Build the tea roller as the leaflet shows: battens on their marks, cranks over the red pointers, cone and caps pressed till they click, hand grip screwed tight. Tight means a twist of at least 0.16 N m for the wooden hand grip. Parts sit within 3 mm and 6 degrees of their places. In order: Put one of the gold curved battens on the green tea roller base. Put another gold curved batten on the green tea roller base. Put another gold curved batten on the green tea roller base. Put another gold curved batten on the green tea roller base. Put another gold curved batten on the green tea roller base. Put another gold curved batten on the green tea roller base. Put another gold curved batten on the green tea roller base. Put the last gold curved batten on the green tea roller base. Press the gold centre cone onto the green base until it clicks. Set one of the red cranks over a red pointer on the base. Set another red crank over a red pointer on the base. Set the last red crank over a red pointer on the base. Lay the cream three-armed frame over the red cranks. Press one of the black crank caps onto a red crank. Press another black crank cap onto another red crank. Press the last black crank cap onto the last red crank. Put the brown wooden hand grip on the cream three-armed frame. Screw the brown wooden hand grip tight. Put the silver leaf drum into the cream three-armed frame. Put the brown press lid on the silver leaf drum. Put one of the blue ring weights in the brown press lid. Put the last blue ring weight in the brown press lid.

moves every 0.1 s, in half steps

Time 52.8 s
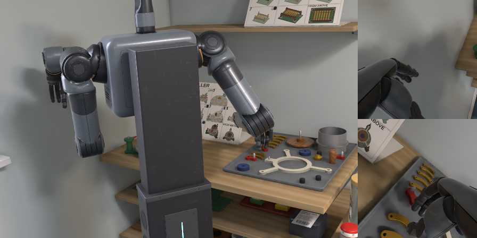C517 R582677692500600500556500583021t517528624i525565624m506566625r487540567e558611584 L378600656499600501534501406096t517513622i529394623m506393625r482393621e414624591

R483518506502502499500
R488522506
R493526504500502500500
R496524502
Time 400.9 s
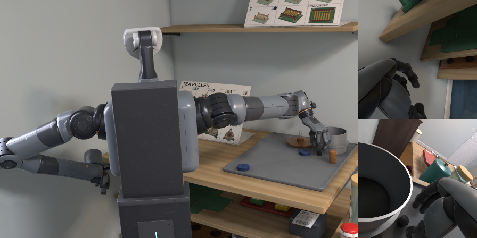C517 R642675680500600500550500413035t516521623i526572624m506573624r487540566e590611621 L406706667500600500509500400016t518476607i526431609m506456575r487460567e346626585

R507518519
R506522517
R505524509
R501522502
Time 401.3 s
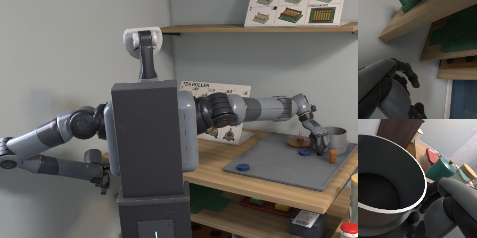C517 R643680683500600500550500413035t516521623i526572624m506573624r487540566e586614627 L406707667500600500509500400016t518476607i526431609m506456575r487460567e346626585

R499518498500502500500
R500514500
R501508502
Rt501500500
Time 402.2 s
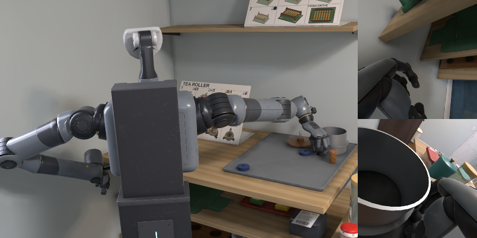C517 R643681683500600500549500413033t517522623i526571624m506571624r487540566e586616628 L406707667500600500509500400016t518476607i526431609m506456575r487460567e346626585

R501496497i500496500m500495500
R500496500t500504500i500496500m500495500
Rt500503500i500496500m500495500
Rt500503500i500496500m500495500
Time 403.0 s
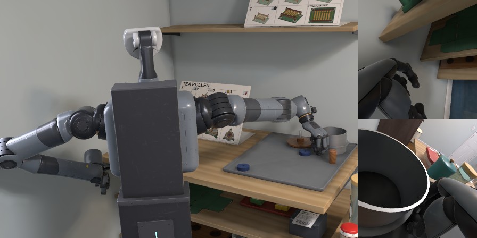C517 R643681683500600500549500413016t517529624i525562625m506560625r487540566e586616627 L406707667500600500509500400016t518476607i526431609m506456575r487460567e346626585

Rt500499500i500495500m500499500
Rt501507498i500497499m500497498
Rt502515495i500495497m500494496r500500497
Rt502517496
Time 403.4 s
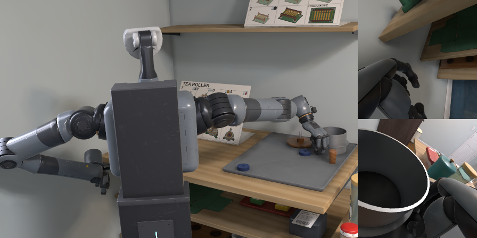C517 R643681683500600500549500413013t517530623i525561624m506558624r487540565e586616627 L406707667500600500509500400016t518476607i526431609m506456575r487460567e346626585

Rt501514496i500494498r500500497
Rm500494498r500500497
R500498500i499492498r500500497
R493486499r500500497
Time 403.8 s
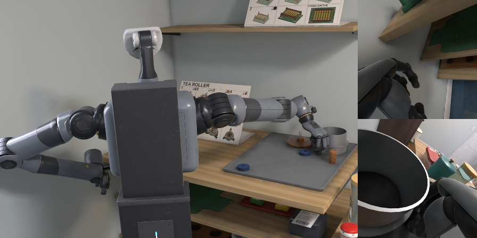C517 R643681683500600500549500413012t517531623i525561624m506558624r487540561e586616627 L406707667500600500509500400016t518476607i526431609m506456575r487460567e346626585

R482472500500498500500
R462462501500490500500t501513496r500501497
R449460501500484500500
R463474499t501515496m500493497r500501498
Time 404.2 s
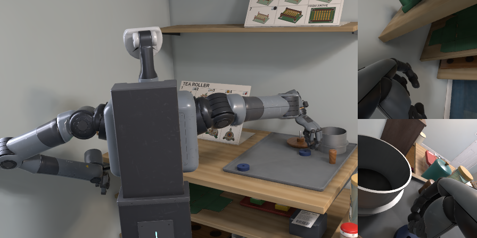C517 R635673683501600500556500417012t517531623i525561624m506558624r487541558e591610620 L406707667500600500509500400016t518476607i526431609m506456575r487460567e346626585

R487492500t502517495i499491497m500492497r500501498
Rt502518494i499490497m500492496r500501499
Rr500501499
R493496499501496502500
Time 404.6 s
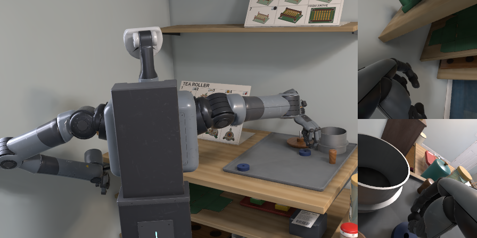C517 R634673683500600500556500417011t517532623i525561624m506558624r487542557e591610619 L406707667500600500509500400016t518476607i526431609m506456575r487460567e346626585

R455482500501482502500e514472475
R419468503500468500500
R400464502500462500500t502518494m500491496
R395466502498458501500
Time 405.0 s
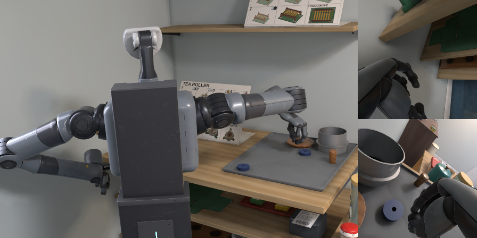C517 R617666684500600501574500433011t517532623i525561625m506558624r486542556e595603612 L406707667500600500509500400016t518476607i526431609m506456575r487460567e346626585

R394470505498456501500i499489496
R395474506499456503500
R394476507499454503500
R393476506499454503500
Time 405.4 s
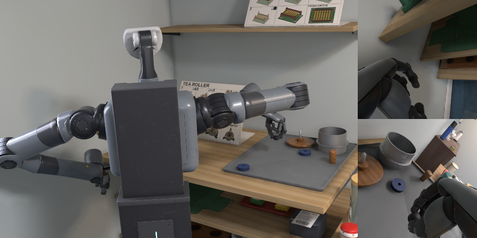C517 R594660686500600500593500462011t517532623i525561624m506558624r486542556e596599609 L406707667500600500509500400016t518476607i526431609m506456575r487460567e346626585

R393478506499454503500
R395480506500454500500e498498510
R395482506500452500500e497502515
R394482507499452503500t502515495i499491497m500493497r500501500e495506521
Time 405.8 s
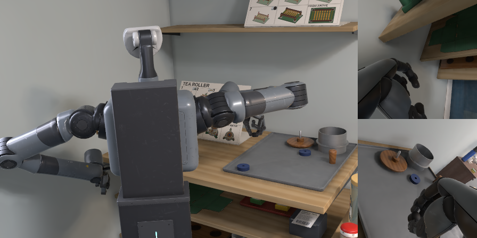C517 R570656687500600500600500497011t517532623i525561624m506558624r486542556e595598611 L406707667500600500509500400016t518476607i526431609m506456575r487460567e346626585

R393484506499452503500t502513496i499492497m500494498
R393484506501452502500t501512496m500495498
R395484506501452502500t502513496
R395486506498452501500i499493498
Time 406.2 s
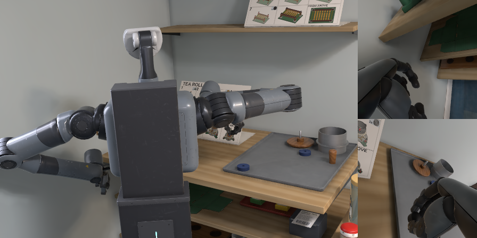C517 R547652688500600500594500533012t517531623i525561624m506558624r486543556e592603618 L406707667500600500509500400016t518476607i526431609m506456575r487460567e346626585

R394488505498452501500
R393488506501452502500e473518548
R394490507501452502500e469514549
R394490507501452502500i499492497e462514553
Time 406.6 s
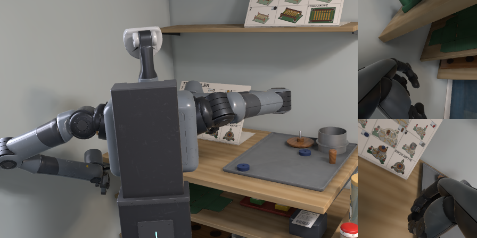C517 R523650690500600500576500565012t517531623i525561624m506558624r486543556e586607629 L406707667500600500509500400016t518476607i526431609m506456575r487460567e346626585

R394492507501452502500t501516495i499491497m500494497
R393494506501452502500t502518495i499490497m500493497
R393498506499454503500t502519494m500492497
R397500505501456502500e451508545
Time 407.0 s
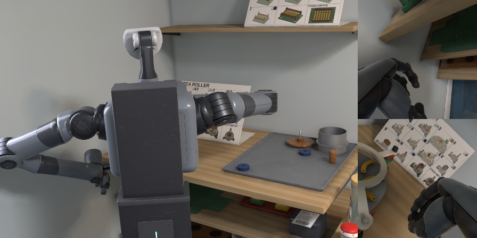C517 R499649691500600499548500588011t517532623i525561625m506558624r486543556e576611641 L406707667500600500509500400016t518476607i526431609m506456575r487460567e346626585

R406504505501460502500t502518494i499489496m500492496e457504538
R420510505501466502500e462506531
R443516502501478502500
R467518501499488503500
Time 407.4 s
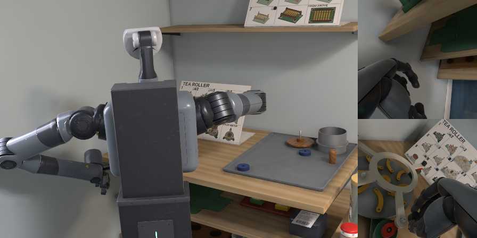C517 R484651692501600500528500596011t517532623i525561624m506557624r486543556e567612648 L406707667500600500509500400016t518476607i526431609m506456575r487460567e346626585

R485512501t502515495i499491497m500494497
Rt502512496i499492497m500495498
hold
hold
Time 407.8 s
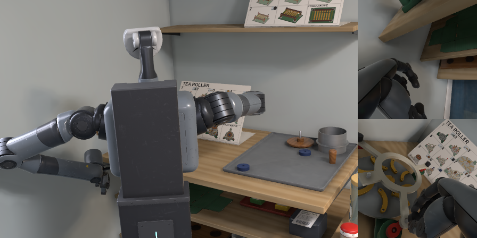C517 R482652692500600500527500596012t517531623i525561624m506557624r486543556e566613649 L406707667500600500509500400016t518476607i526431609m506456575r487460567e346626585

R501502502
R499506503
R498508501
R497510499
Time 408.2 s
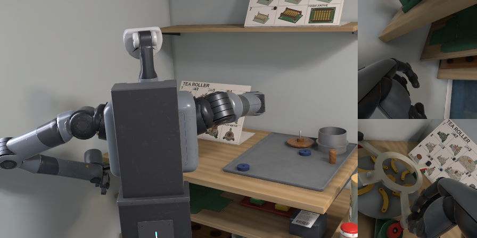C517 R482653692500600500527500596012t517531623i525561624m506557624r486543556e565614649 L406707667500600500509500400016t518476607i526431609m506456575r487460567e346626585

R500512500
R500512500
R500512500
R500510500
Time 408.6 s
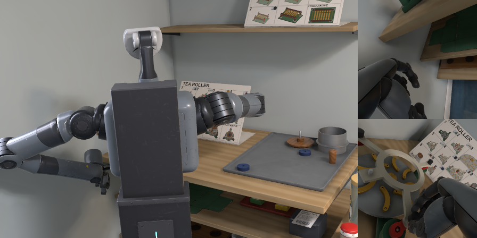C517 R482656692500600500527500596012t517531623i525561624m506557624r486543556e565615648 L406707667500600500509500400016t518476607i526431609m506456575r487460567e346626585

R500510500
R499512498t502513496
R500512500
R500510500
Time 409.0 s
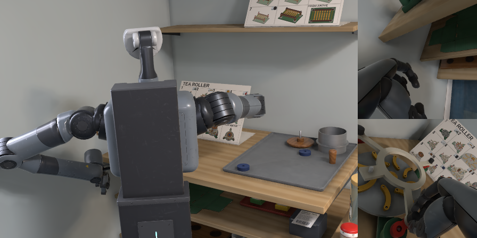C517 R482658693500600500527500596011t517531623i525561624m506557624r486543556e565616648 L406707667500600500509500400016t518476607i526431609m506456575r487460567e346626585

hold
Rt502515495i499491497m500494497
Rt502517494i499490497m500493497
R499506498t502518494
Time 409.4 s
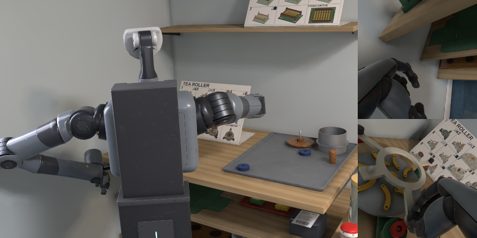C517 R482658693500600500527500596011t517532623i525561624m506557624r486543556e565616648 L406707667500600500509500400016t518476607i526431609m506456575r487460567e346626585

R499504498
R499498498
R499492498
R500488500t502515496i499490497m500494498
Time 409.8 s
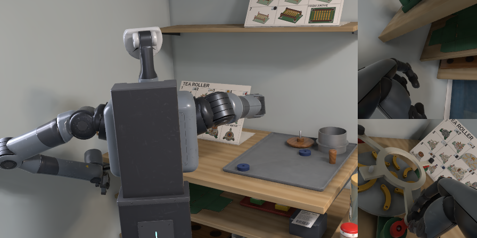C517 R482658692500600500527500596011t517532623i525561624m506558624r486543556e565616648 L406707667500600500509500400016t518476607i526431609m506456575r487460567e346626585

R500484500t502513496i499491497m500495498
Rt502515496i499490497m500494498
R500494500t502517494i499489496m500493496
Rt502518494m500492496
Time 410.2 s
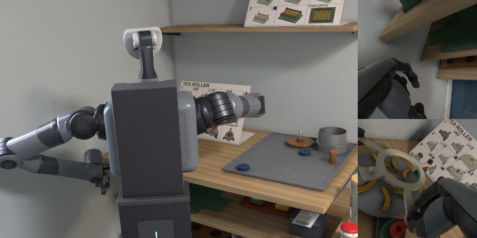C517 R482656692500600500527500596011t517532623i525561624m506557624r486543556e565616648 L406707667500600500509500400016t518476607i526431609m506456575r487460567e346626585

hold
Rm500493497
R500500500
R500504500
R500508500
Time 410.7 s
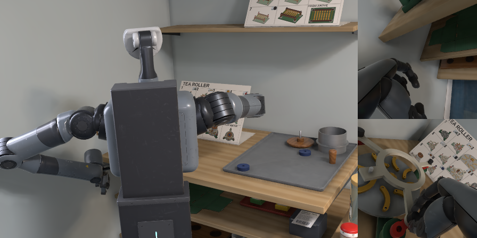C517 R482657692500600500527500596011t517532623i525561624m506557624r486543556e565616648 L406707667500600500509500400016t518476607i526431609m506456575r487460567e346626585

R499508498
hold
hold
hold
Rt501509497i500494498m500496498
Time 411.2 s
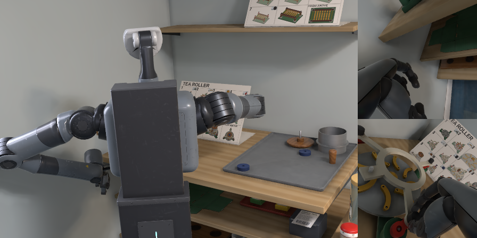C517 R482658692500600500527500596011t516532623i525561624m506558624r486543556e565616648 L406707667500600500509500400016t518476607i526431609m506456575r487460567e346626585

R500498500t501500500i500499500m500499500
Rt500499500i500501500m500501500
Rt500499500i500502500m500502500
Rt500499500i500502500m500503500
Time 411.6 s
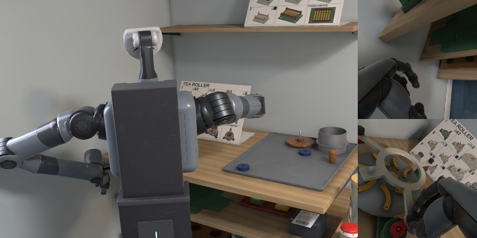C517 R482658692500600500527500596016t516529623i525563625m506560625r486543556e565616648 L406707667500600500509500400016t518476607i526431609m506456575r487460567e346626585

Rt500498500i500503500m500503500
Rt500491500i501508500m500512500r500498504
Rt500491500i501508500m500513500r500497506
Rt500494500m500509500r500498507
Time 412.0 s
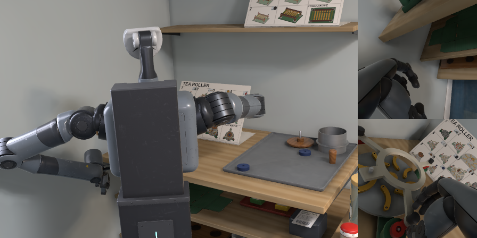C517 R482657692500600500527500596033t516521623i526571625m506571625r487541561e565616648 L406707667500600500509500400016t518476607i526431609m506456575r487460567e346626585

Ri500503500r500499506
hold
Rr500500503
R500492500
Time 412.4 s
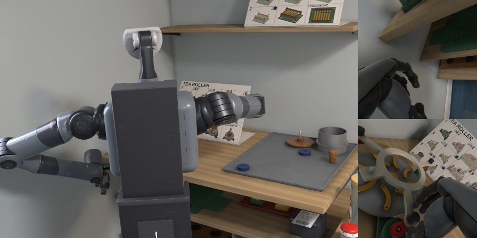C517 R482657692500600500527500596036t516520623i526572625m506573625r487540566e565616648 L406707667500600500509500400016t518476607i526431609m506456575r487460567e346626585

R500478500
R514468502502498499500e513480495
R537466506502496499500e536468482
R564472510500492500500t500495500i501506500m500506500e558472459
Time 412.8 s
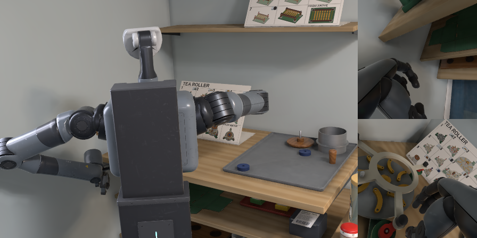C517 R487651693500600501525499597036t516520623i526573625m506573625r487540567e569612647 L406707667500600500509500400016t518476607i526431609m506456575r487460567e346626585

R587480512498488501500t500494500i501507500m500507500e575470437
R599488510500484500500
R601494509500482500500
R600496507500482500500
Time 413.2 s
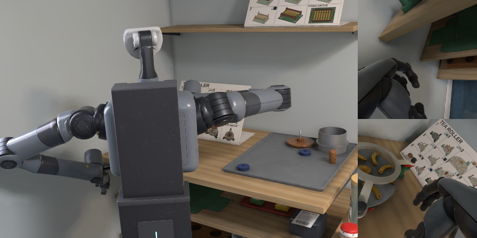C517 R509649696500600500512500599048t516515623i527579625m506579625r487540567e586605630 L406707667500600500509500400016t518476607i526431609m506456575r487460567e346626585

R602498506501482502500
R603500503501482502500
R602500502500482500500
R603500499500482500500
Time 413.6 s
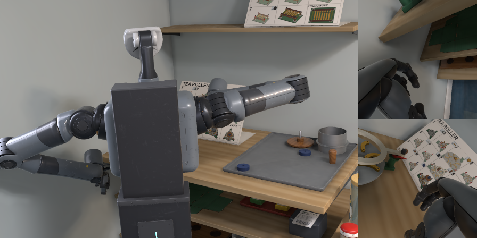C517 R532648696500600500498500600048t516515623i527579625m506579625r487540567e595592608 L406707667500600500509500400016t518476607i526431609m506456575r487460567e346626585

R602502497500482500500
R602502493501482502500
R603504490501482502500
R603504490500482500500
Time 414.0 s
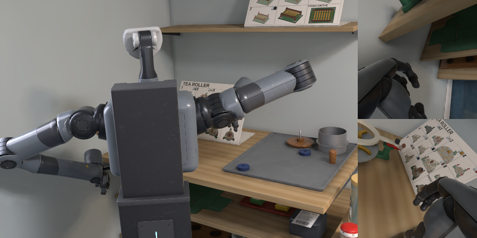C517 R555649695500600501484499599048t516515623i527579625m506579625r487540567e594577592 L406707667500600500509500400016t518476607i526431609m506456575r487460567e346626585

R602506488500482500500
R603508486500482500500
R601506482500482500500
R602506479500482500500
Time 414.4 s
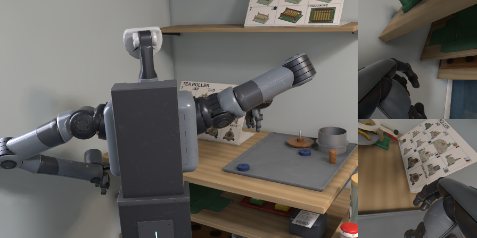C517 R577651691499600501470499595048t516515623i527579625m506580625r487540567e592571585 L406707667500600500509500400016t518476607i526431609m506456575r487460567e346626585

R601508478499482498500
R597508475499482498500
R595508471500480500500
R596510469500480500500
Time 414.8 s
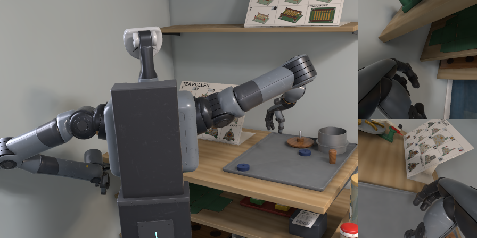C517 R599653685500600501457499590048t516515623i527579625m506580625r487540567e592572584 L406707667500600500509500400016t518476607i526431609m506456575r487460567e346626585

R597512466500482500500
R597512466499482498500
R596512464499480498500
R594514461500482500500
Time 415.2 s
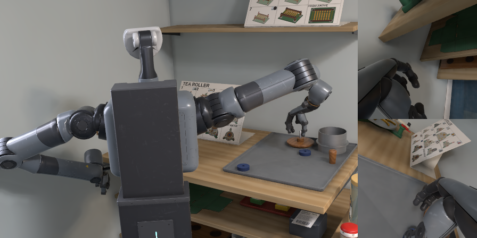C517 R620655677500600501445499583048t516515623i527579625m506580625r487540567e594576587 L406707667500600500509500400016t518476607i526431609m506456575r487460567e346626585

R593516457500482500500
R592516455499482498500
R592518455499482498500
R584522457499484498500
